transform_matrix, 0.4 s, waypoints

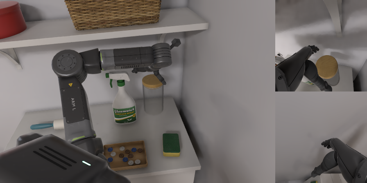R 318 -51 324, 36 92 -16, 86 -39 -32, 96, tips 15 -12 123, 21 106 124, 4 106 125, -13 107 122, -28 104 102. L 274 658 205, 20 30 -93, 60 -79 -13, 96, tips 15 27 115, 21 -120 115, 4 -121 116, -13 -121 113, -28 -117 92. Camera 164 -116 661, 4 82 -57, 99 -10 -6
right matrix: 0.352 0.864 0.361 0.318 0.023 -0.393 0.919 -0.051 0.936 -0.316 -0.158 0.324; gripper: 0.096; thumb: 0.015 -0.012 0.123; index: 0.021 0.106 0.124; middle: 0.004 0.106 0.125; ring: -0.013 0.107 0.122; little: -0.028 0.104 0.102
left matrix: 0.777 0.598 0.196 0.274 0.535 -0.792 0.296 0.658 0.332 -0.125 -0.935 0.205; gripper: 0.096; thumb: 0.015 0.027 0.115; index: 0.021 -0.120 0.115; middle: 0.004 -0.121 0.116; ring: -0.013 -0.121 0.113; little: -0.028 -0.117 0.092

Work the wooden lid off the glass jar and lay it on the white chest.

right matrix: 0.353 0.863 0.361 0.319 0.022 -0.393 0.919 -0.049 0.935 -0.316 -0.158 0.324
left matrix: 0.779 0.598 0.190 0.283 0.550 -0.797 0.251 0.675 0.301 -0.091 -0.949 0.173; thumb: 0.015 0.015 0.122; index: 0.021 -0.100 0.125; middle: 0.004 -0.101 0.125; ring: -0.013 -0.101 0.122; little: -0.027 -0.101 0.104
